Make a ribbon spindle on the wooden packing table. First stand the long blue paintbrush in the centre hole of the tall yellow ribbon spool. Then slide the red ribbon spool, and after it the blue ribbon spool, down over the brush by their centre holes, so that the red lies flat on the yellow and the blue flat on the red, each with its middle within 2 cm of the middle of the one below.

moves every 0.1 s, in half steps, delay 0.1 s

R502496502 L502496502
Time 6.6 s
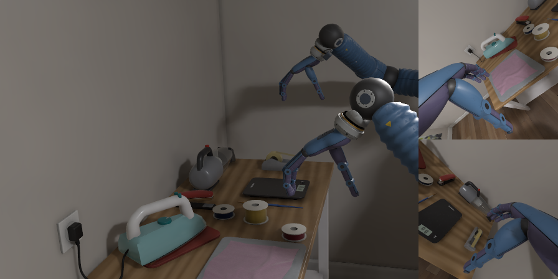C516 R580595690500600500405500532116t515473639i523611642m506611642r489611637e682597760 L557611505500600500595500468116t515527639i523389642m506389642r489389637e650636437

hold
Lr500512501
Lr499550491
Li501500500r500572464
Lr502559437
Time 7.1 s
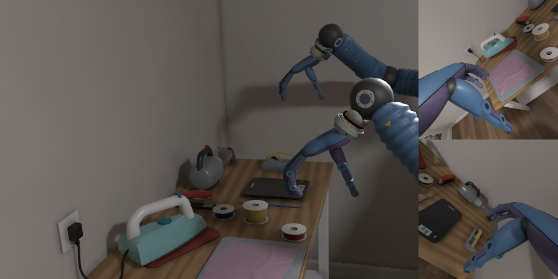C516 R580595690500600500405500532116t515473639i523611642m506611642r489611637e682596760 L557611505500600500595500468116t515527639i523389642m506389642r489426633e650636437

Lr502526447
hold
Lr501500492
hold
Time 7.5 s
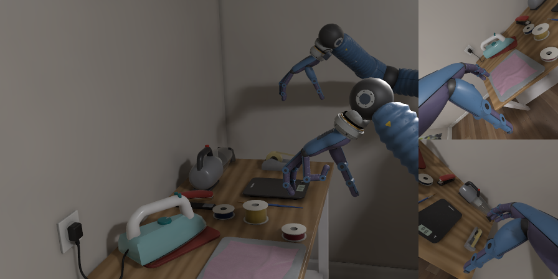C516 R580595690500600500405500532116t515473639i523611642m506611642r489611637e682596760 L557611505500600500595500468116t515527639i524389642m506389642r491468572e650636437

L503498508500502500500t500497501i500504500m500504500
L501502518500506500500t500494502i500507500m500507500
L496508539500512502500t500491502i500510500m500510500
L492516562500520502500t500489502i500510500m500510500
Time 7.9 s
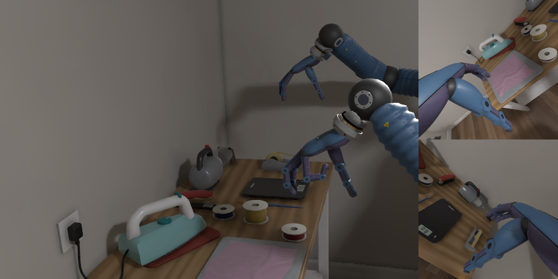C516 R580595690500600500405500532116t515473639i523611642m506611642r489611637e682596760 L556612508500600500594500465113t515523640i524395642m506395642r491469571e649637437

L487524581500528500500t500490503i500510500m500511500
L485528594500532500500t500490502i500510500m500511500
R504498501 L484530602500532500500t500489500i500510500m500510500
L486530603500532500500t500489499i500511500m500510500
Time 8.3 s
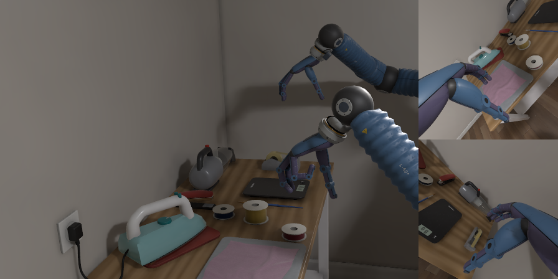C516 R580595690500600500405500532116t515473639i523611642m506611642r489611637e682596760 L553618525500600500585500447085t515508645i524409642m506409642r491469570e641641445

R504496501 L486530601500534502500i500511500m500510500
L484530602500534502500t500498497i500511500m500511500
L484532602502534500500t500496498i500510500m500511500
L484532602502534500500t500495500i500510500m500511500
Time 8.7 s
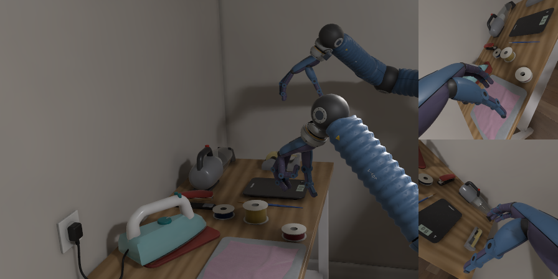C516 R580595690500600500405500532116t515473639i523611642m506611642r489611637e682596760 L549625546500600499570500428065t515502643i524423642m506423642r491469570e631648459

L484530602500534500500t500491501i500510500m500510500
L484530602500534502500t500490501i500511500m500510500
L486530601502532502500t500490501i500505500m501505500
L486532601502532500500t500490501i500505500m501505500e463526587
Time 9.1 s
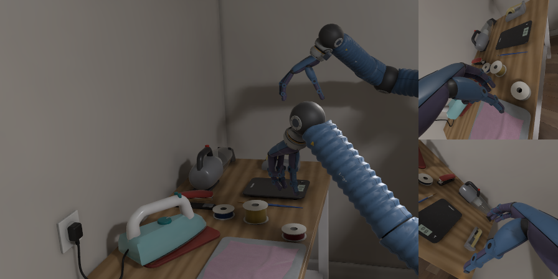C516 R580595690500600500405500532116t515473639i523611642m506611642r489611637e682596760 L545632567500600500550500413040t515491644i524436642m506436642r491469570e622652474

L484532602500534500500t500490500m500503500
L484530602500534502500t500497500i499503499m500502499
L484530602500532502500t500485501i499508498m499508497r500500497
L484530602500534502500t500498500i500500501m500500501r499500500
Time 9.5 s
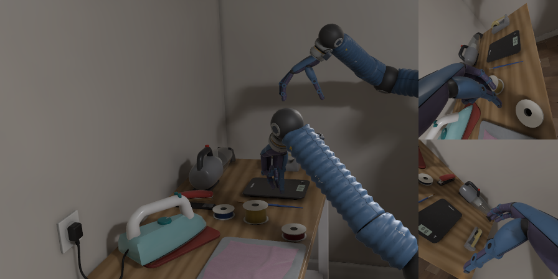C516 R580595690500600500405500532116t515473639i523611642m506611642r489611637e682596760 L542640589500600500528500404026t515481644i523440642m506440641r491468570e614656491

L484530602500534500500t500497500i500500501m500500501r500500501
L484530602502534500500t500503499i500496501m500496501
L484532602502532502500i500498500m500498500
L484532602500532502500
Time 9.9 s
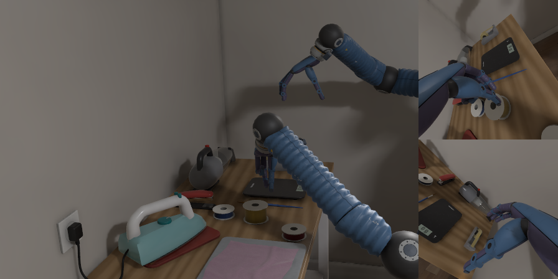C516 R580595690500600500405500532116t515473639i523611642m506611642r489611637e682596760 L538647610501600500503500400022t515477645i523441642m506440642r491468571e608656509

L485532596500532502500
L486532589500532500500
L489538573500528500500
L492540554500522502500
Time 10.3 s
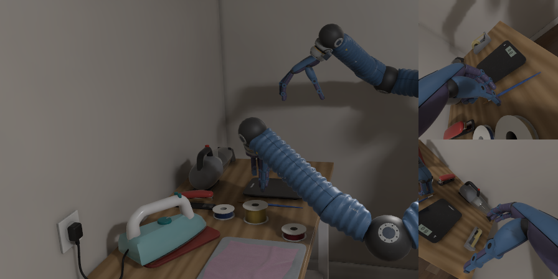C516 R580595690500600500405500532116t515473639i523611642m506611642r489611637e682596760 L534655630501600500480500402022t515477644i523440642m506440642r491468571e604654528

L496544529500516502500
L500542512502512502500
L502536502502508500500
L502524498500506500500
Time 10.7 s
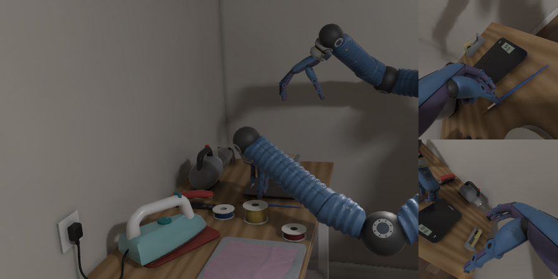C516 R580595690500600500405500532116t515473639i523611642m506611642r489611637e682596760 L533664636500600500469500405022t515477644i523440642m506440642r491468571e604655536

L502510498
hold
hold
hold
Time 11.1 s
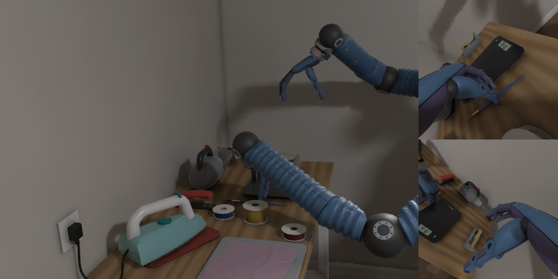C516 R580595690500600500405500532116t515473639i523611642m506611642r489611637e682596760 L533667636500600500467500406022t515477644i523440642m506440642r491468571e604657536

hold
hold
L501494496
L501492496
